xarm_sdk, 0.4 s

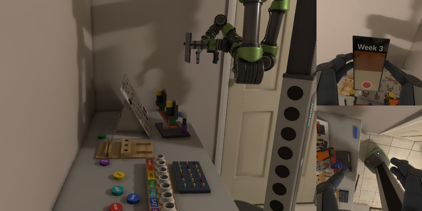R 422 -139 367, 0 1 -100, -57 -82 0, 97, tips 0 -58 145, 12 56 147, -12 57 146. L 400 123 480, 66 75 0, 75 -66 -1, 65, tips 0 41 144, 12 -41 146, -12 -41 146. Base. Camera -309 1399 578, 55 -79 -28, -82 -58 2
right.set_servo_cartesian([421.8, -139.2, 366.9, -179.7, 0.3, -34.7])
right.set_gripper_position(657)
right.move_thumb(0.0, -57.9, 145.2)
right.move_index(11.5, 56.3, 146.8)
right.move_middle(-11.5, 57.0, 146.4)
left.set_servo_cartesian([400.0, 123.4, 479.6, -72.1, -89.5, -59.3])
left.set_gripper_position(437)
left.move_thumb(0.0, 40.6, 144.4)
left.move_index(11.5, -41.4, 146.2)
left.move_middle(-11.5, -41.3, 146.3)
base.move(0.0, 0.0, 0.0)

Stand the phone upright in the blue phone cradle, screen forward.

right.set_servo_cartesian([421.7, -129.0, 368.1, -180.2, 0.0, -34.7])
right.set_gripper_position(656)
right.move_thumb(0.0, -58.5, 145.1)
right.move_index(11.5, 56.7, 146.4)
right.move_middle(-11.5, 56.7, 146.5)
left.set_servo_cartesian([400.1, 134.7, 478.8, -135.7, -89.8, 4.2])
left.set_gripper_position(337)
left.move_thumb(0.0, 7.0, 135.6)
left.move_index(11.5, -12.4, 140.2)
left.move_middle(-11.5, -13.3, 140.4)
base.move(-0.2, 3.9, 0.0)
